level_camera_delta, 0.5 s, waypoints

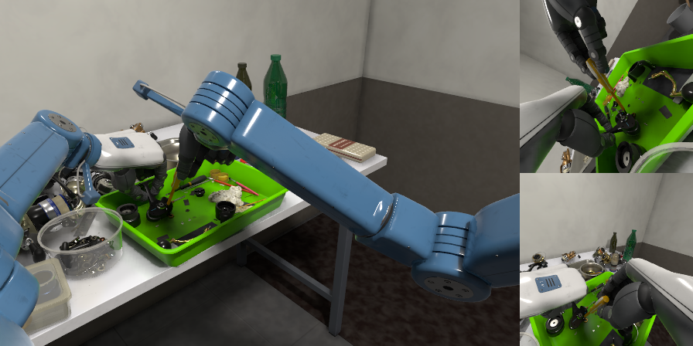R -147 350 731, -43 86 27, 27 -16 95, 0, tips 21 52 176, 33 80 178, 8 65 173, -14 61 80, -31 59 72. L -249 442 798, -3 88 46, -77 28 -57, 0, tips 21 -51 176, 23 -77 178, 9 -64 89, -15 -61 79, -31 -59 72. Camera 492, 0 44 90, 100 0 0

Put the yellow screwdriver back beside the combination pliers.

R499506504516460491500t505521493i496480492m500499499r499500500l501500500 L500502501500500500500t505474491i504523490m500500500r499499500l501500501
